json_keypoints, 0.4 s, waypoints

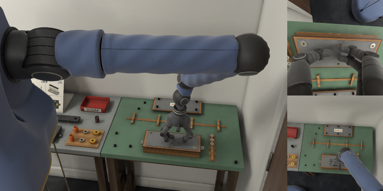R 389 -637 871, 1 7 -100, 14 99 7, 14, tips 0 -19 158, 15 17 160, -15 18 160. Base. Camera -705 -554 1909, 82 5 -57, 4 -100 -3
{"arm": {"points": [387.7, -645.2, 991.1, 386.9, -653.7, 870.2, 391.6, -620.3, 872.6], "thumb": [0.0, -18.9, 158.2], "index": [15.2, 17.1, 159.8], "middle": [-15.2, 17.6, 160.1]}, "base": [0.0, 0.0, 0.000]}

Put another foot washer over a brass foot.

{"arm": {"points": [398.9, -806.4, 990.3, 399.8, -809.1, 869.2, 404.1, -776.0, 873.1], "index": [15.2, 16.8, 160.0], "middle": [-15.2, 17.9, 160.1]}}
